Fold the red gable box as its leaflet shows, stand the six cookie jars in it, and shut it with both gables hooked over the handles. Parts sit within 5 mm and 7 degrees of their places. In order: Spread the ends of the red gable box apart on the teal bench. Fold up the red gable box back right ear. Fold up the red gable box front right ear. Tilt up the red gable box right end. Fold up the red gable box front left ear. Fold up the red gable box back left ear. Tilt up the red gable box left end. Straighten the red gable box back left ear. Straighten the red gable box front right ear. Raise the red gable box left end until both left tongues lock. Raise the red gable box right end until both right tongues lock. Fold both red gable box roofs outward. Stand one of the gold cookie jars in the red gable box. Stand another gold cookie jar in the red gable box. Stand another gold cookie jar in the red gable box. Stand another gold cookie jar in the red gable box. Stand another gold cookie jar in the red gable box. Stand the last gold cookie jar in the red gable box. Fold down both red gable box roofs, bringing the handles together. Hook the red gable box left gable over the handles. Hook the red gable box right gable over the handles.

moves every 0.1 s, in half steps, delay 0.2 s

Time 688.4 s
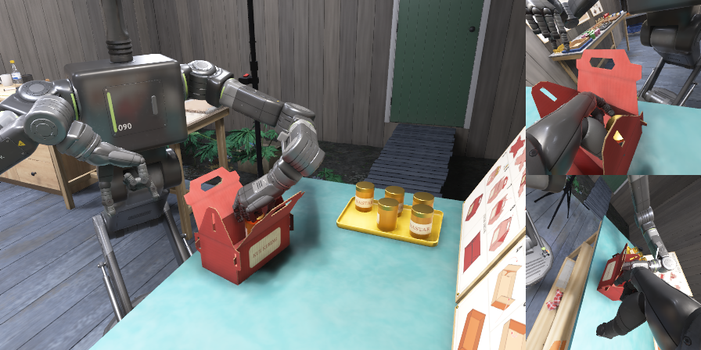C524 R427590428518597481573500569057t515498624i515596626m507544574r490541566l479539560e335576420 L488619458493594533598501518038t515491624i515420625m506455563r490457556l478458551e519579519

L500446492
L497402476500498500500
L494364464498490499500t500499500i500499500m500500502r500501501l500501501e500434465
L496350466493476496500t499497500m500501506r500503503
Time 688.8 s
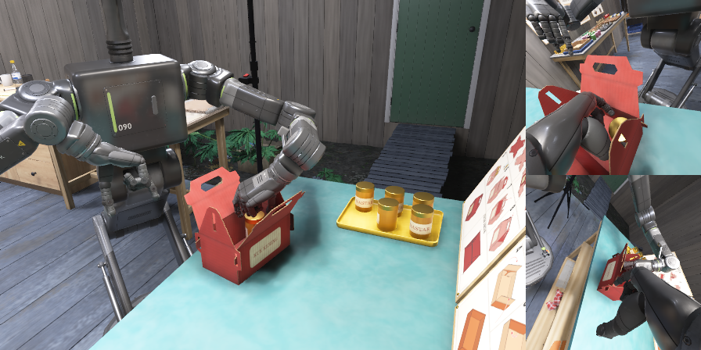C524 R427590428518597481573500569057t515498624i515596626m507544574r490541566l479539560e335576420 L488613457493594533598501518038t516491624i515420625m506455563r490457556l478458551e519577519

L521362494488460493500r500502506l501502505
L565402539481446491500m500500506l501501504
L607446575478438490500m500500506r500500503
L630474590478438488500r500500502l500500502e554488667
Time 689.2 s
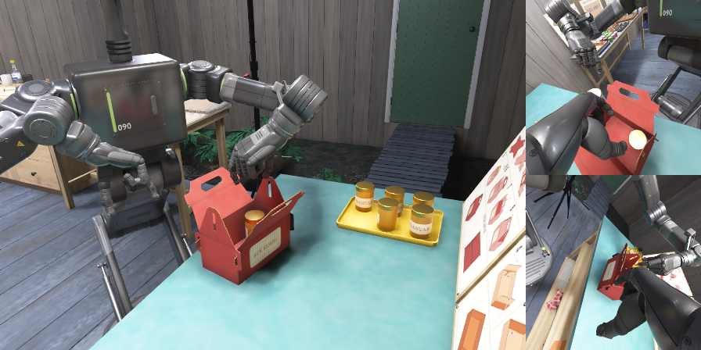C524 R427590428518597481573500569057t515498624i515596626m507544574r490541566l479539560e335576420 L488590452491596528595499532036t515489624i515419625m506456568r490460559l478460553e521565516

L636496575481440485500r500500502e534486646
L642510553484442482500r500500502l500500502e517488624
L646520529488440481500r500500502l500500502e506492592
L648528514488440479500r500500502e502494566
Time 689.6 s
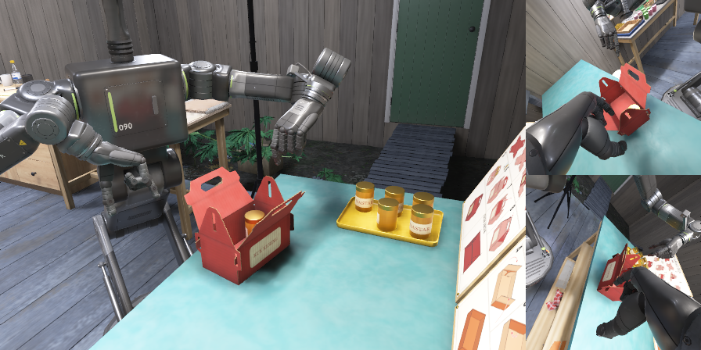C524 R428590429518597481573500569057t515498624i515596626m507544574r490541566l479539560e335576420 L514583467493599510572499570035t515488624i515419625m506456574r490460563l478460557e531562545

L646532502489442476500r500500502l500500501e500498542
L646538493489444476500l501500501e499502525
L644542488491444476500
L644552486491444476500
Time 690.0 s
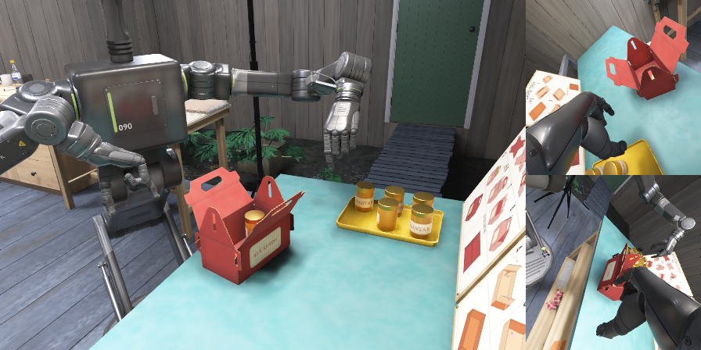C524 R427590428518597481573500569057t515498624i515596626m507544574r490541566l479539560e335576420 L543589469504600502539497592035t515488624i515419625m506456574r490460566l478460559e531561560

L621574486492452479500
L589604491494464485500
L548600494497478490500
L520562496
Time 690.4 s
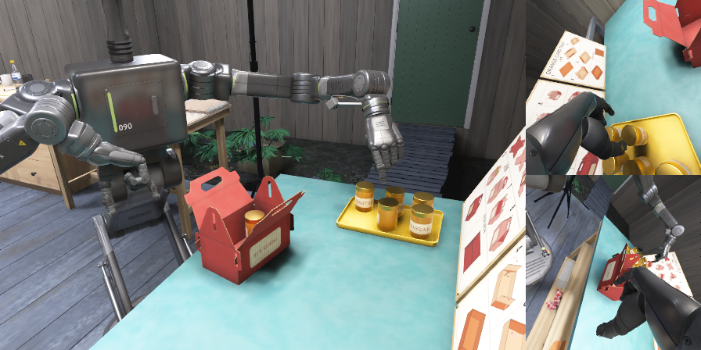C524 R428590428518597481573500569057t515498624i515596626m507544574r490541566l479539560e335576420 L569601467517599500506499600035t515488624i515419625m506456574r490460566l479460559e531563560

L503518497499498496500
hold
hold
hold
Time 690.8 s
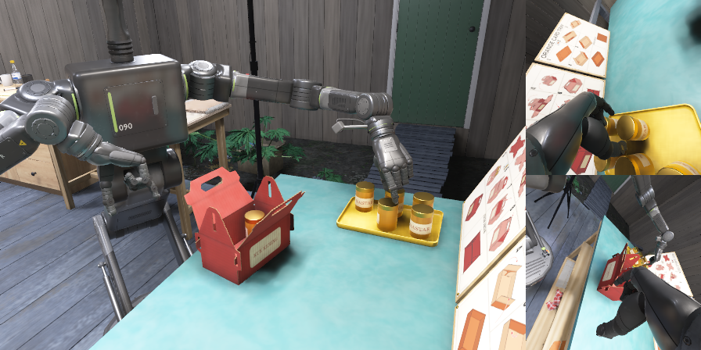C524 R428590428518597481573500569057t515498624i515596626m507544574r490541566l479539560e335576420 L574612467520598500499500600035t515488624i515419625m506456574r490460566l479460559e530568559

hold
L496498499
L493498498
hold
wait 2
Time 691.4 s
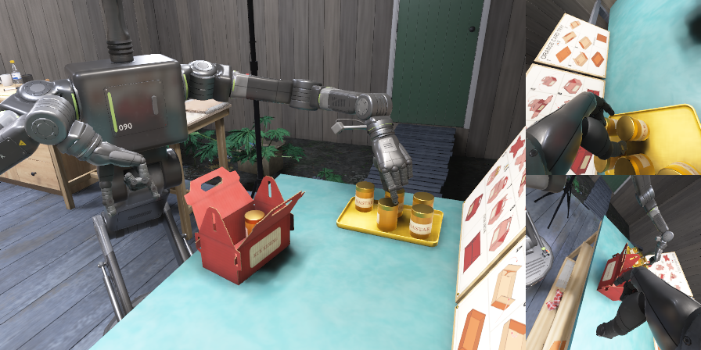C524 R428590428518597481573500569057t515498624i515596626m507544574r490541566l479539560e335576420 L574612467521598500499500600035t515488624i515419625m506456574r490460566l479460559e530568559

L494510502t500503500i500497500
L492524502
L492534502
L496532501i500499500
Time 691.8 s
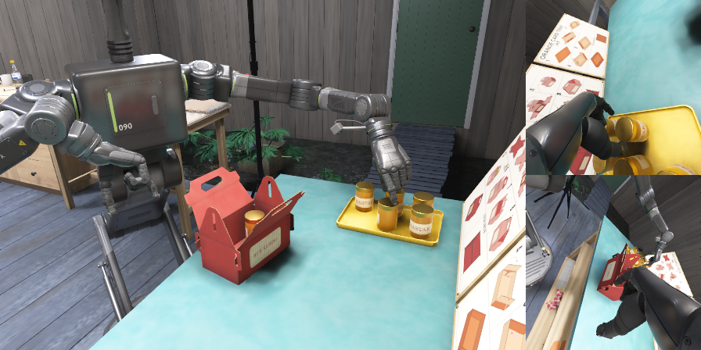C524 R428590428518597481573500569057t515498624i515596626m507544574r490541566l479539560e335576420 L573612466521598500499500600036t515488624i515418625m506456574r490460566l479460559e530568559

L498520501
hold
hold
hold
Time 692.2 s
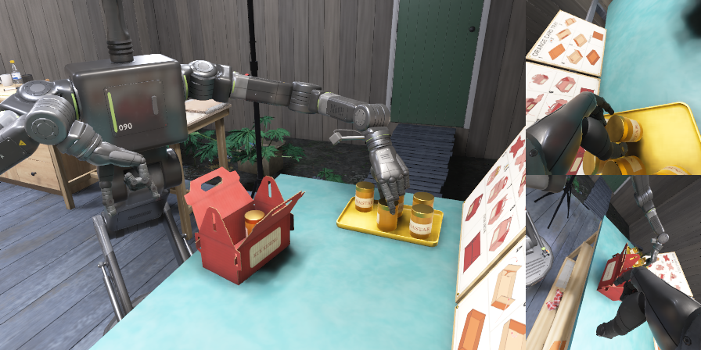C524 R428590428518597481573500569057t515498624i515596626m507544574r490541566l479539560e335576420 L573619467521598500499500600040t515491624i515416625m506456574r490460566l479460559e530570559

hold
hold
hold
L499494502
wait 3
Lt500497500i500502500
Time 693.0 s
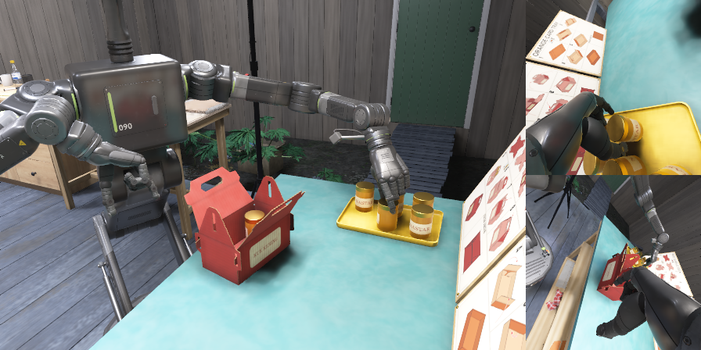C524 R428590428518597481573500569057t515498624i515596626m507544574r490541566l479539560e335576420 L573618467521598500499500600040t515491624i515416625m506456574r490460566l479460559e530570560

Lt500495500i500505500
hold
Lt500496500i500505500
Lt500497500i500505500
Lt500497500i500505500
Lt500499500i500502500
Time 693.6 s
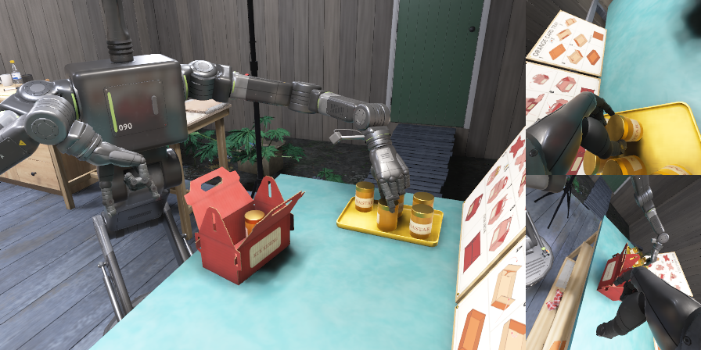C524 R428590428518597481573500569057t515498624i515596626m507544574r490541566l479539560e335576420 L573618467521598500499500600032t515486624i515422626m506456574r490460566l479460559e530570560

Lt501495499i501506499m500500499r500500499
Lt501489499i502510499m500500497r500500497l500500497
Lt501487498i502513498
Li501512498m500500497r500500497
Lt500486498i500514497m500500497r500500497l501499498
Lm500500497r500500497l501499498
Lm500500497r500500497l500499498
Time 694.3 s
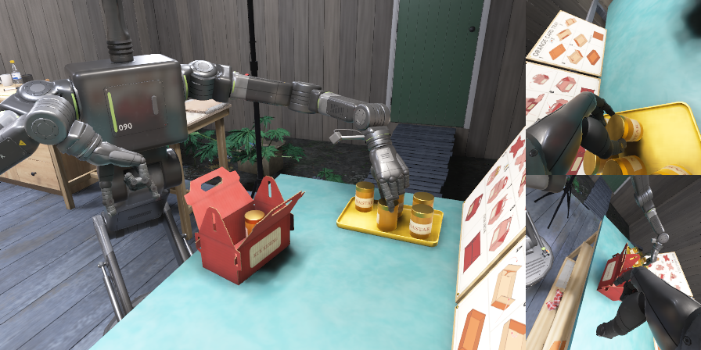C524 R428590428518597481573500569057t515498624i515596626m507544574r490541566l479539560e335576420 L573618467521598500499500600029t515484624i516424625m506456571r490460563l479460556e530570560

hold
Li502513498m500500497r500499497l500500498
L496486501
L496468501m500500497r500499498l500499498
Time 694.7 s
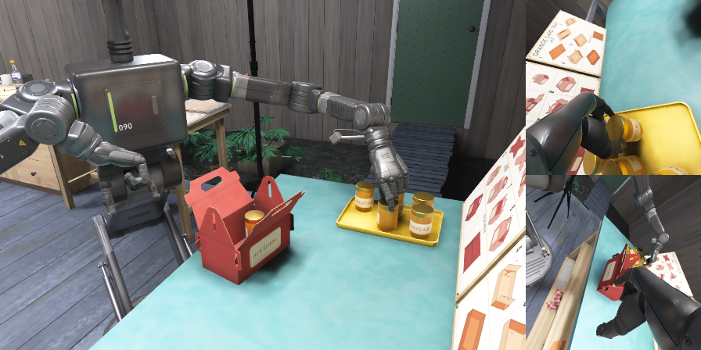C524 R428590428518597481573500569057t515498624i515596626m507544574r490541566l479539560e335576420 L573618467521598500499500600029t515484624i514425625m506456567r490460560l479459554e530570560

L496430499
L496388499m500499498r500499499l500499499e508460498
L478364502
L450360506
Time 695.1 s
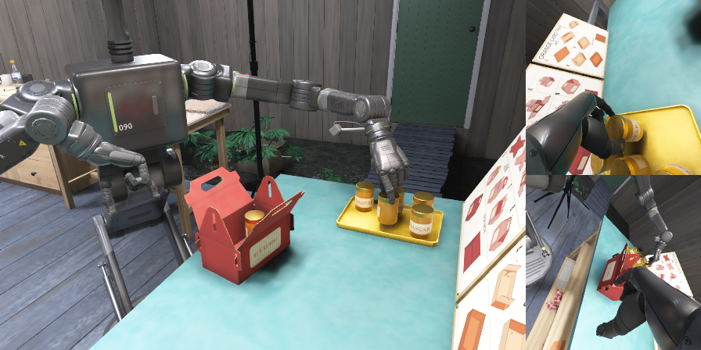C524 R428590428518597481573500569057t515498624i515596626m507544574r490541566l479539560e335576420 L572611467521598500499500600029t515484624i515425625m506456563r490459557l478458552e530568560

L413378508r499499499
L387400512
L369424515
L359436516
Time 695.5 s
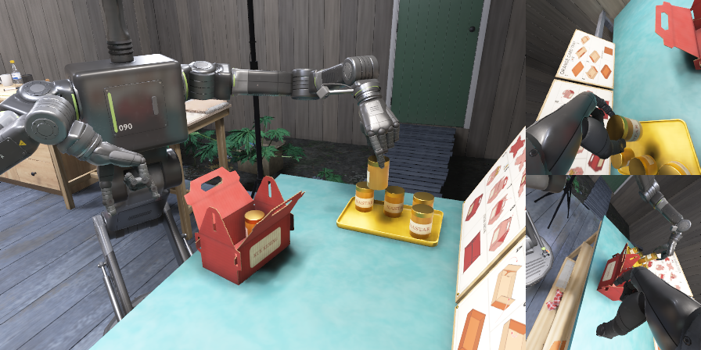C524 R428590428518597481573500569057t515498624i515596626m507544574r490541566l479539560e335576420 L562586468521598500499500600029t515484624i515425625m506455562r490458556l478458551e531560562

L355448510
L354454505e502482487
L352460493
L350464479
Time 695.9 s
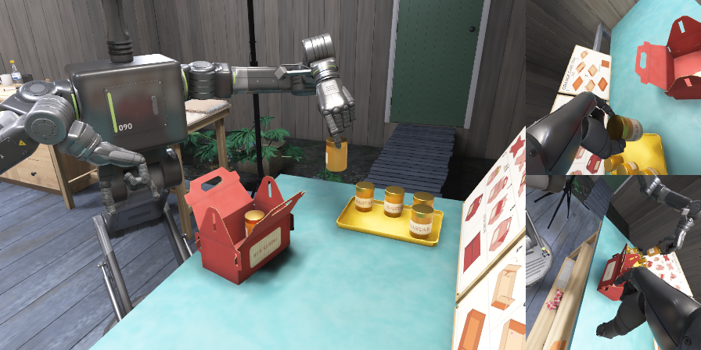C524 R428590428518597481573500569057t515498624i515596626m507544574r490541566l479539560e335576420 L536575470521598500499500600029t515484624i515425625m506455562r490458556l478458551e531557566

L354476457501500502500
L366486430
L383512413
L402542405e475510376
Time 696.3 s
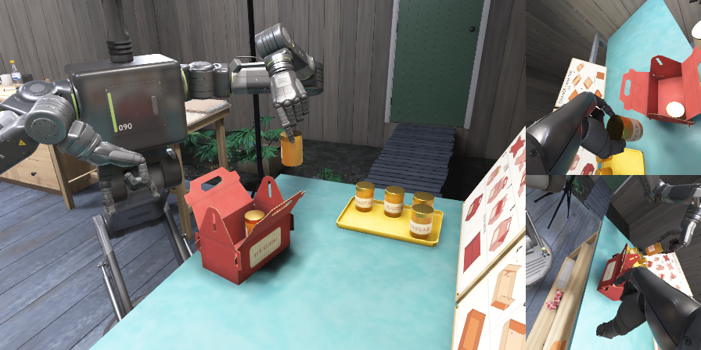C524 R427590428518597481573500569057t515498624i515596626m507544574r490541566l479539560e335576420 L509569464521598500499500600029t515484624i515425625m506455562r490458556l478458551e532554554

L434580421e476530417
L471614448e487550468
L498608478
L505568494
